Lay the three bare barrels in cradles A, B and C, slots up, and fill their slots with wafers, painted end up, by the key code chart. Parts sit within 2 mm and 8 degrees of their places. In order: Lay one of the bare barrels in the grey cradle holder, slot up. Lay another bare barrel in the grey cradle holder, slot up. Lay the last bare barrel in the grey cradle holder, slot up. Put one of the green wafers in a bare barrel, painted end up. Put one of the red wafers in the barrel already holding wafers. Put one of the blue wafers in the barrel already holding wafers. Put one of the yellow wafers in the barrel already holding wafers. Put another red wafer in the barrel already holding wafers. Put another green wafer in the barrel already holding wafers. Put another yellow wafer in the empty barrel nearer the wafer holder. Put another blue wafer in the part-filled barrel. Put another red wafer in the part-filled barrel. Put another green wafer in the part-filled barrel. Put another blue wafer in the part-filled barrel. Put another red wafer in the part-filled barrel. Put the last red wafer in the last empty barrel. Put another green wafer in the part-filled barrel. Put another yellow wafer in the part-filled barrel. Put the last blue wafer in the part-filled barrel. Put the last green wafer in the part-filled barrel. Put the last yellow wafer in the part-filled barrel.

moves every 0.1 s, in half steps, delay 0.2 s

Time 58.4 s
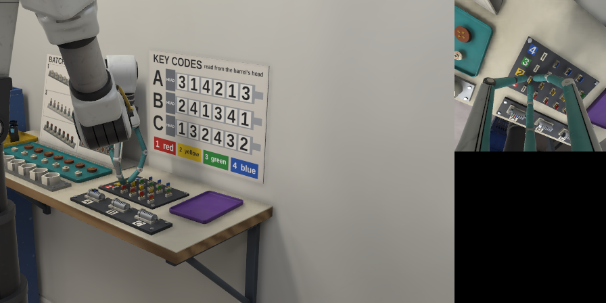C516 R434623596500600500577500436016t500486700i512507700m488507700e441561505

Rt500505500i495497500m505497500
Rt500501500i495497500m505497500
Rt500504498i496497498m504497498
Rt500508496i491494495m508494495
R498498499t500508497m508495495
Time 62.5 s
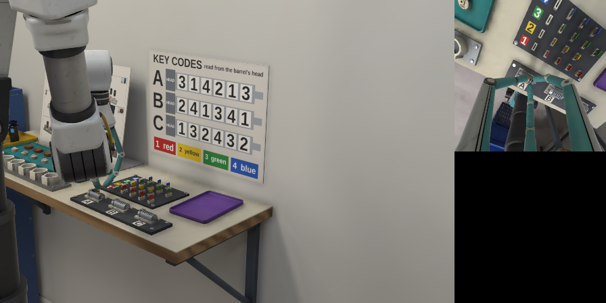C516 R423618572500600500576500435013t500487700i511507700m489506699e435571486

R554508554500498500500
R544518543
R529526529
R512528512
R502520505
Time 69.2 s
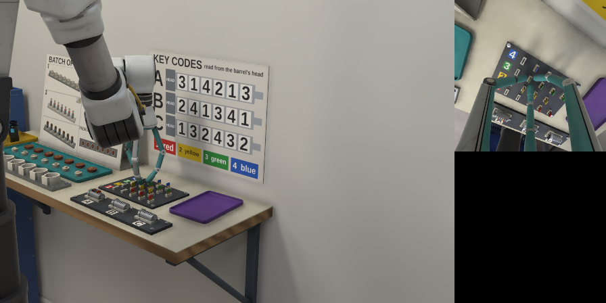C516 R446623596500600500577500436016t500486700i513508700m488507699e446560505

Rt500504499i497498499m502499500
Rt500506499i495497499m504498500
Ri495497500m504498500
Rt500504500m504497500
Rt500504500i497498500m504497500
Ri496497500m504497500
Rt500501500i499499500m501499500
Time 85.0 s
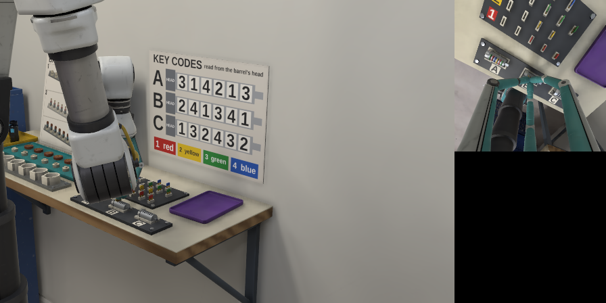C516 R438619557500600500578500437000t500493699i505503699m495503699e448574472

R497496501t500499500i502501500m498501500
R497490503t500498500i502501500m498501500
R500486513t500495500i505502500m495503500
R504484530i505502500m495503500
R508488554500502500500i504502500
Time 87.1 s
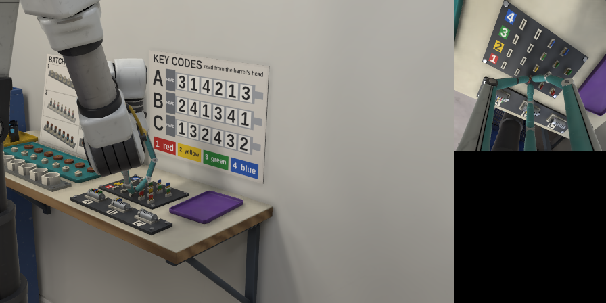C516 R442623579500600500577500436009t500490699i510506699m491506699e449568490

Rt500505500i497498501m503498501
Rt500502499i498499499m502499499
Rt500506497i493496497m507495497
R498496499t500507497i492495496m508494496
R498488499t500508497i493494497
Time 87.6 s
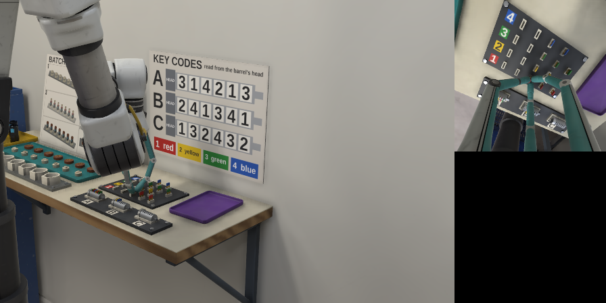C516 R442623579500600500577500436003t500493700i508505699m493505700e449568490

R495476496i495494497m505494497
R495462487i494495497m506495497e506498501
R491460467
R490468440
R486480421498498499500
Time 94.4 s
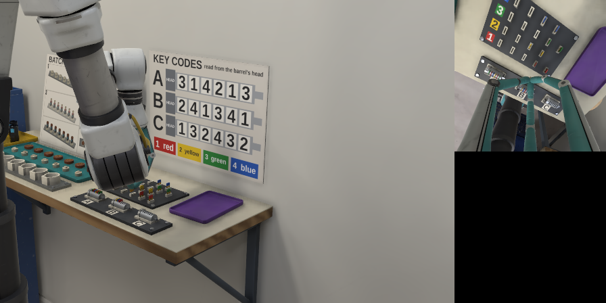C516 R444615566500600501577500437000t500493699i505504699m495504699e452572478

R490510480
R494510493
Ri494493497m507493496
hold
R498498499
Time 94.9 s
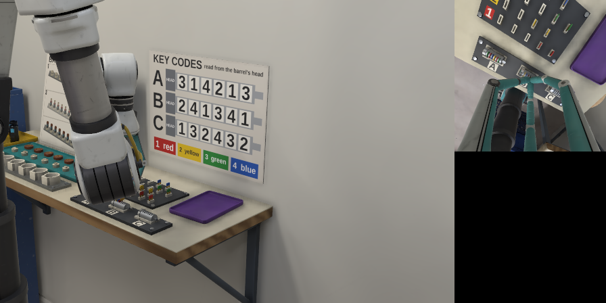C516 R440617556500600500578500437000t500493699i505504699m495504699e450575471

hold
hold
R498500499
R498504499e511500496
R497506501
R497506501
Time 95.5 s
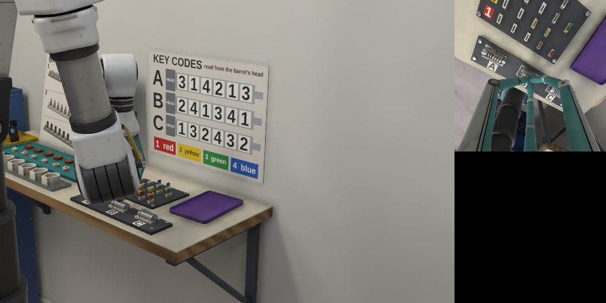C516 R440618556500600500578500437000t500493700i505503699m496503699e450575470

hold
hold
Rm506493497
hold
hold
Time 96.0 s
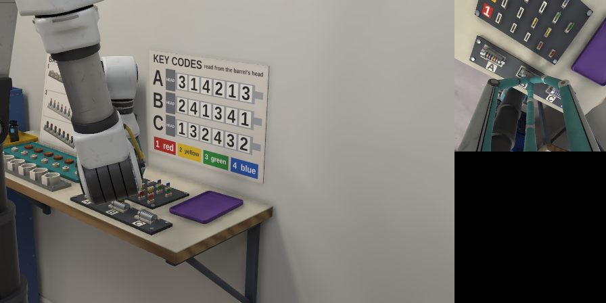C516 R440619556500600499578500437000t500493700i505503699m496503699e451574470

R498500499t500504499i497497499m503497499
R498502499t500501500i500500501m501500500
Rt500499500i501500500m499500500
Rt500498499i501501499m499500499
R496494500t500498499i502501499m498501499
R497490501t500498500i503501500m497501500
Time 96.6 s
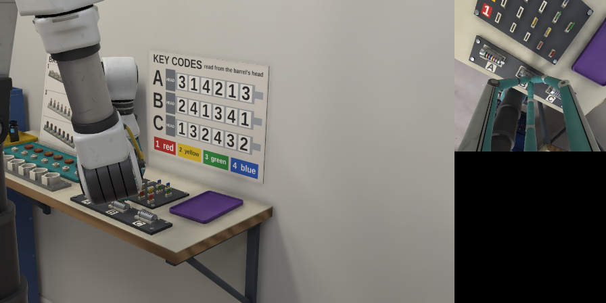C516 R440619556500600499578500437002t500492700i506504700m495504700e451575470

R502486514t500495500i505503500m494503500
R511484529
R519488553i503502500m496502500
R527494570
R535496591e519472577
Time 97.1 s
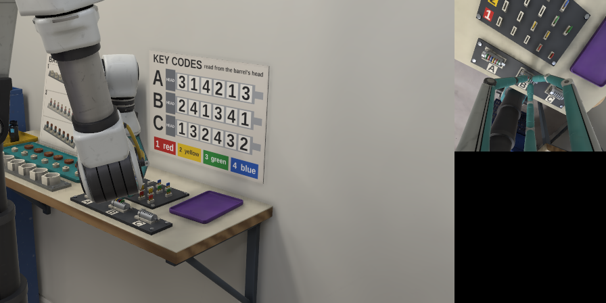C516 R440618557500600500578500437012t500487699i510506699m490506699e451574472

R542498605503502499500e523462588
R546496614e524454595
R545498616e520448595
R541500607e518448590
R537504592
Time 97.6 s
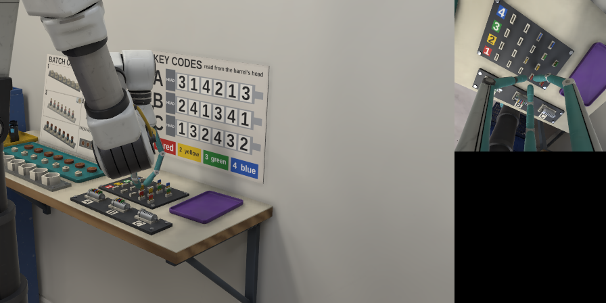C516 R449617577500600499577500437016t500485699i512507699m488507699e454567489

R528516568
R519526544503502499500
R507528523
R500522509
hold
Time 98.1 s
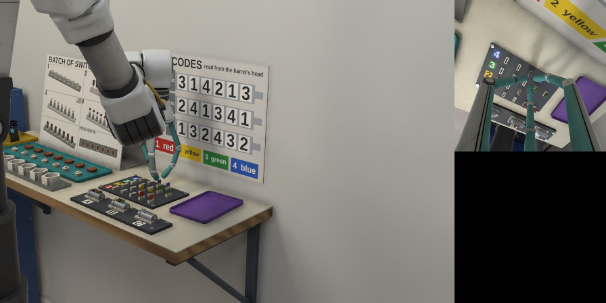C516 R456619595500600499577500437016t500485699i512507699m488507699e456558505

hold
hold
hold
Rt500504500i496497500m503498500
R498498499
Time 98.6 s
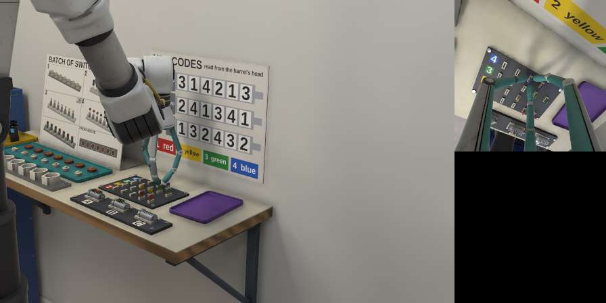C516 R457623597500600500577500436016t500485699i512507699m488507699e456558506

Rt500504500m503498500
Rt500504500i496498500m503498500
Rt500504500i496498500m503498500
Rt500504500i496498500m503498500
Rt500499500i500499500m504498500
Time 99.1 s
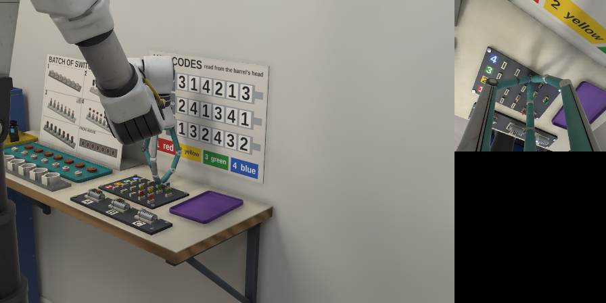C516 R457623597500600500577500436005t500491699i507504699m492505699e456558506

Rt500503498i497497498m503498498
Rt500508497i492494496m507495497
Rm505496497
R498494499
R498486499
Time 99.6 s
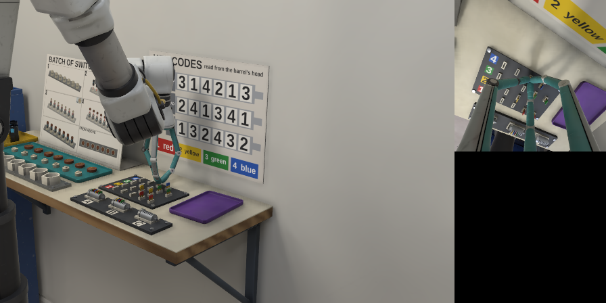C516 R457623597500600500577500436000t500493699i504503699m494504699e456558506

R496476494t500506498
R493462486m505495498
R485460466
R476468443e501528459
R466482416498498499500e499540436
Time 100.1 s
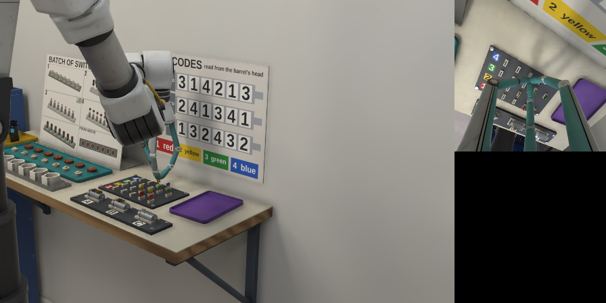C516 R457619596500600501577501436000t500493699i504503699m494504699e456558505

R459490399e493546420
R455496389e487548410
R452498385i494494497e484546407
R455500389e485540409
R459498399e485532418
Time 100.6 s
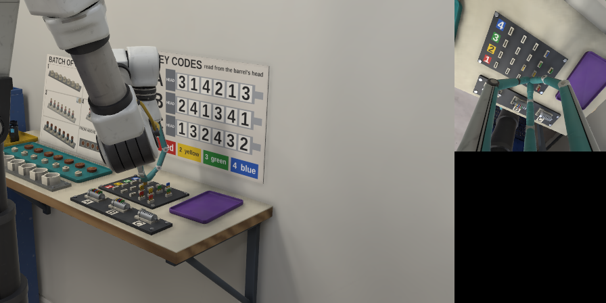C516 R450615579500600501577500437000t500493699i504503699m494503699e455567491

R464500415
R472502432497498501500
R480506453e503508460
R488510473
hold
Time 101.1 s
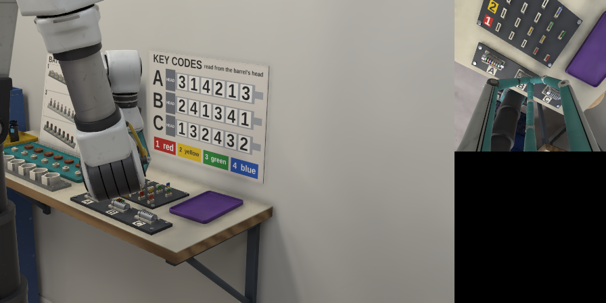C516 R442616557500600501578500437000t500493699i504503699m494503699e452574473

R495506497
hold
Ri495493498
hold
hold
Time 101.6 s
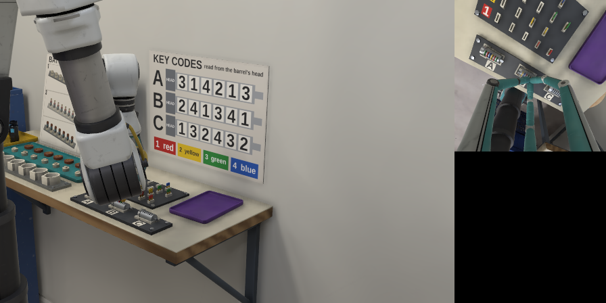C516 R441617555500600500578500437000t500493699i504503699m494503699e452574470

R498500499
R498504499
R498506499
R498506499
hold
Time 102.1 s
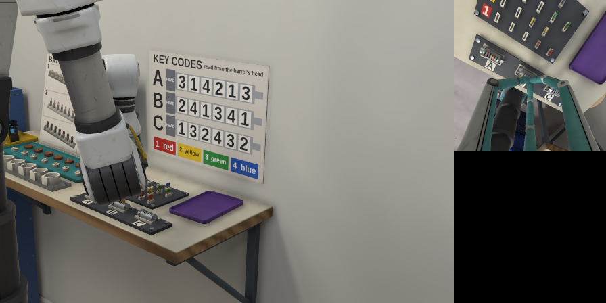C516 R441618555500600500578500437000t500492699i504503699m494503699e452574470

hold
hold
R498500499t500505498i496495497m503496498
R498502499t500502499i499498499m501499499
R498504499t500499500i501500500m500501500
Rt500499500i501501500m499501500
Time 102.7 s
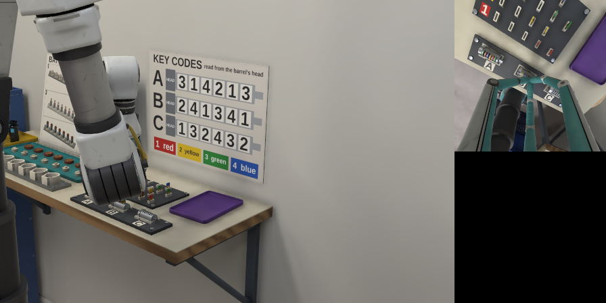C516 R441619555500600500578500437000t500492699i504503699m494503699e452574469

R497496501t500498500i502501500m498501500
R497490501t500498500i502501500m497501500
R503486512t500495500i506503500m495502500
R507484528t500497500i506503500
R517488548t500498500
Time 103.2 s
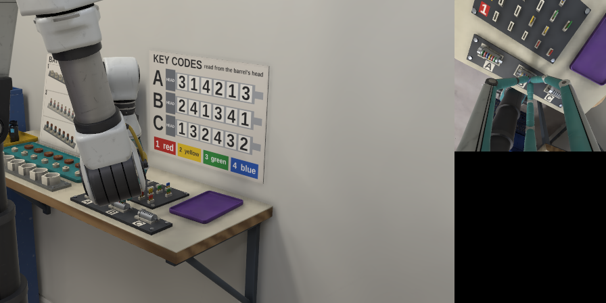C516 R441619555500600500578500437006t500489699i507504699m492505699e452574469

R523492564500502500500m499501501e513482557
R529500575e517478563
R529506575e518478561
R521518560501502498500e510482544
R513526539
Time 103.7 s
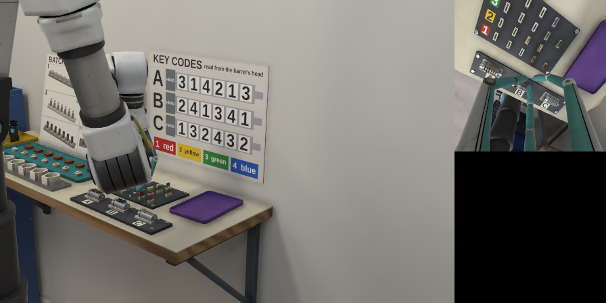C516 R445617563500600500578500437015t500486699i512507699m488507699e454571479

R505528518
R501522507
R499512502502500501500
hold
hold
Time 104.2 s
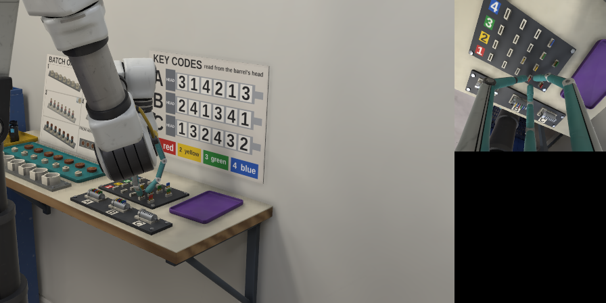C516 R449622574500600499577499436015t500486699i512507699m488507700e455569485

R496498498
hold
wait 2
Rt500505500i496498500m505497500
hold
Rt500505500i496498500m505497500
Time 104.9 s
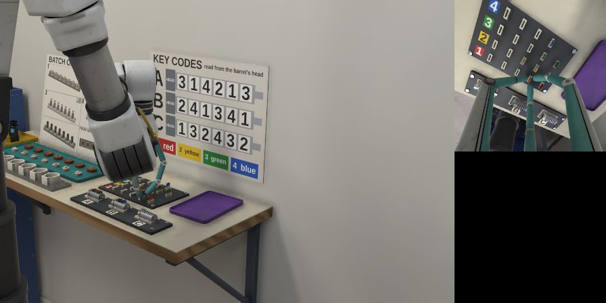C516 R449623574500600500577500436015t500486699i512507699m488507700e455569485

Rt500505500i496498500m505497500
Rt500505500i496498500m505497500
Rt500499500i496497500m501499499
Rt500504498i496497498m505496497
Rt500508496i493495496m509494495
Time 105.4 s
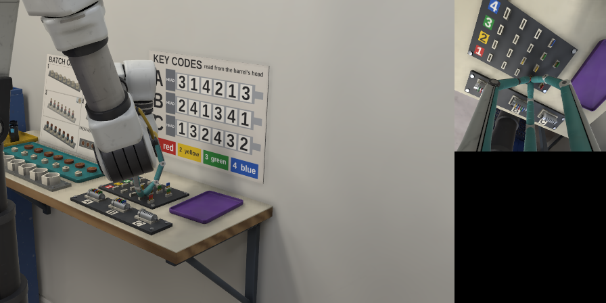C516 R449623574500600500577500436002t500493700i507505700m495504700e455569485

R498494499i493496496m508494497
R498488499
R497476497t500507498m507494497
R493464490
R488460474
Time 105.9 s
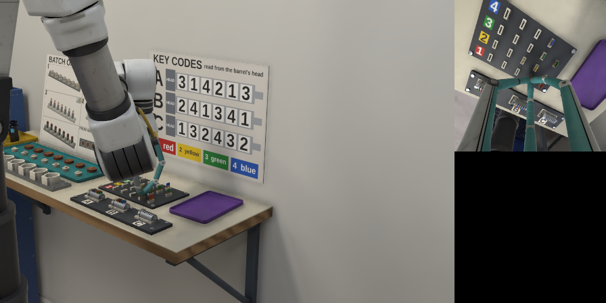C516 R449622574500600500577500436000t500493699i505504699m496503699e455569485

R480468449
R476478429500498500500e498520446
R471490420e499522436
R475496426498498499500
R478502439
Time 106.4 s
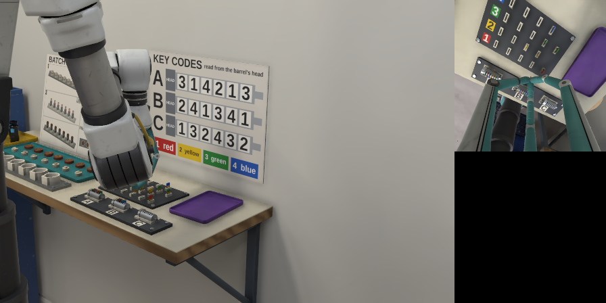C516 R446616565500600501577501436000t500493699i505504699m496503699e454571480

R483506457
R489510475
R493510490m507493497
hold
hold
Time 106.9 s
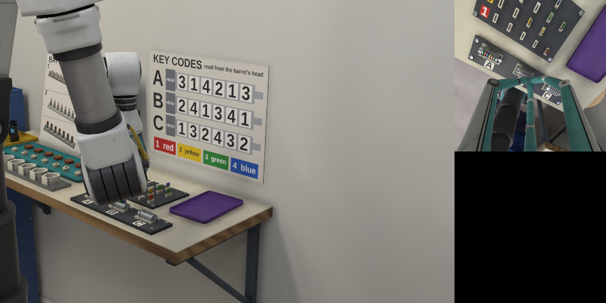C516 R442617554500600500578500437000t500493699i505504699m496503699e453574469

R498498499500498500500
hold
hold
hold
R497502501
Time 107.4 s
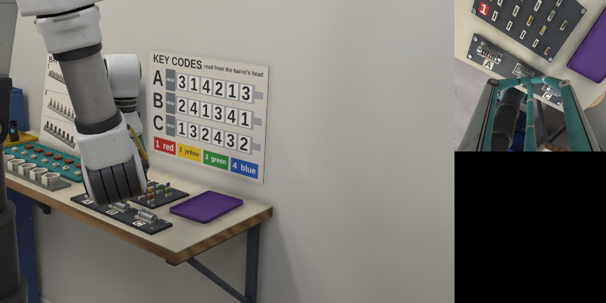C516 R442617554500600500578500437000t500493699i505504699m496503699e453574469

R498504499
R498506499m506492496
R496506498
hold
hold
hold
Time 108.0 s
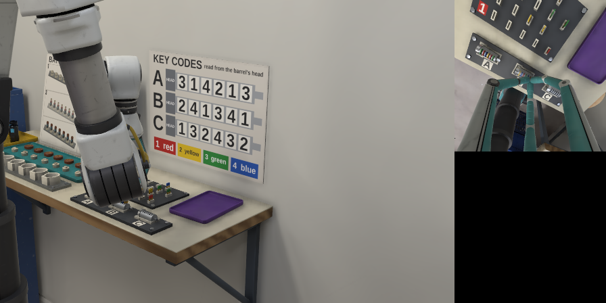C516 R442618554500600500578500438000t500493699i505504699m496503699e453575468

R498500499t500505498i495497498m505495498
R498502499t500502499i498499499m502498499
Rt500499500i501500500m499500500
R497500501t500499500i501501500m499501500
R497496501t500498500i502501500m498501500
R499490502t500498500i502501500m498501500
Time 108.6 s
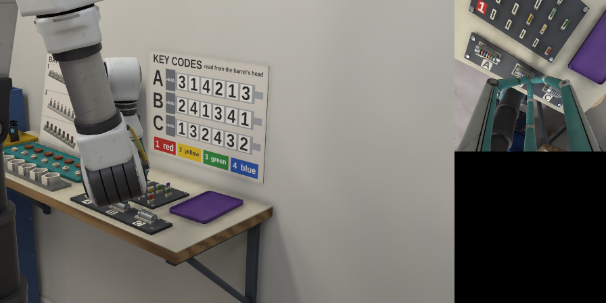C516 R442619554500600500578500438002t500492699i506504699m495503699e453575468

R507486510t500495500i505502500m494503500
R517484521t500496500
R531488537500502500500e521488532
R542494548i502501501e525484540
R549500556e530480545
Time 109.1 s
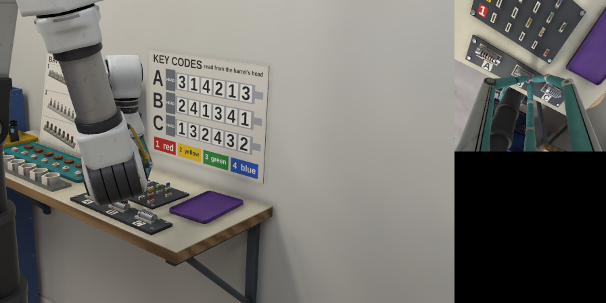C516 R444618555500600500578500438013t500486699i510506699m489506699e453574470

R549508556501502498500
R539518545
R524528529
R511526514
R502520505
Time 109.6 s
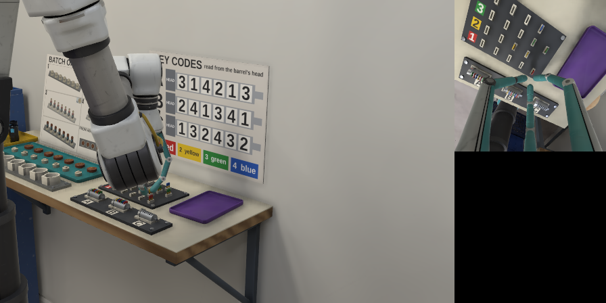C516 R454619566500600500577500436016t500486699i512507700m488507699e458570479

R500510500
hold
hold
hold
Rt500502500i497498500m502499500
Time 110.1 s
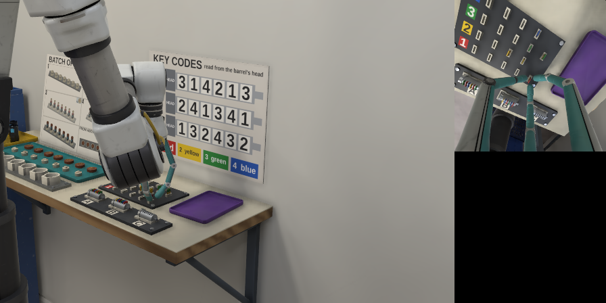C516 R455623568500600500577500436016t500486699i512507700m488507699e459570479

Rt500505500i495497500m504497500
hold
Rt500505500i495497500m504497500
Rt500505500i495497500m505498500
Rt500505500i495497500m505498500
Rt500502499i498498499m503498499
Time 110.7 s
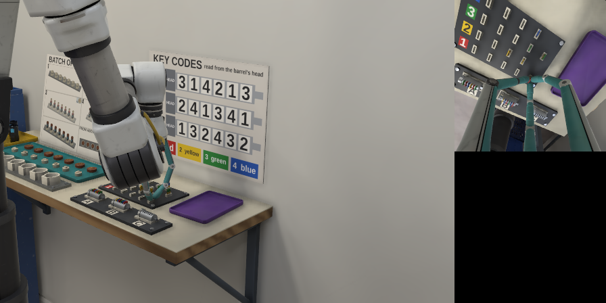C516 R456623568500600500577500436005t500491699i507504700m492504700e459570479

Rt500506497i493494496m507494496
Rt500507496i492494495m508494495
R496490500t500508497i491494496m509495496
R496480498
R496466489m508495497
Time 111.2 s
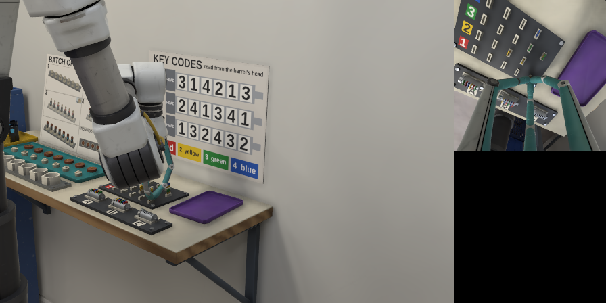C516 R456623568500600500577500436000t500493699i504503699m495503699e459570479

R498460475
R498464446e509510462
R497474421e510514436
R498488404e509518418
R496494403e505516414
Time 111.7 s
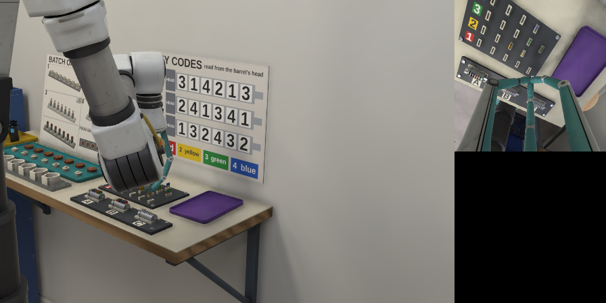C516 R455616563500600501577500436000t500493699i504503699m495503699e459571477

R497500417497502501500e504512425
R497504435
R497508459
R497510479
R497506492
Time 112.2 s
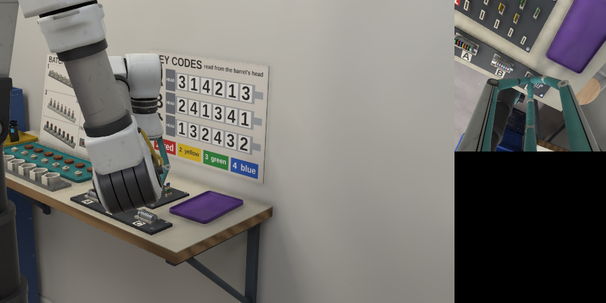C516 R455616545500600500577500436000t500493699i504503699m495503699e460574460

hold
R498500499
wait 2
R498502499
R498504499
R498506499
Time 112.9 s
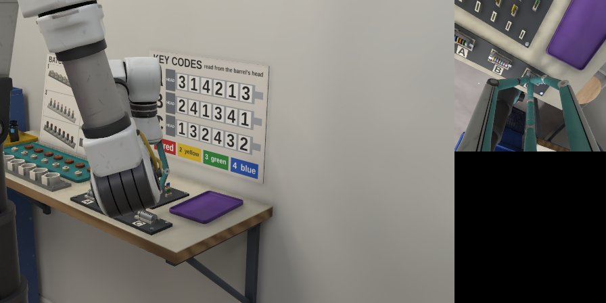C516 R455617543500600500577500436000t500493699i504503699m495503699e460574457

R498506499
hold
hold
hold
R497500501t500505498i493496497m506496497
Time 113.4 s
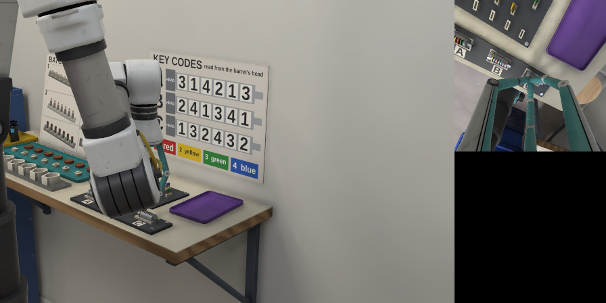C516 R455619543500600500577500436000t500493699i504503699m495503699e460574457

R497502501t500502499i498499499m502499499
Rt500499500i501500500m499500500
Rt500499500i501500500m499501500
R496496498t500498500i502501500m498501500
R497490501t500498500i502501500m498501500
R498486514t500495500i506503500m495503500
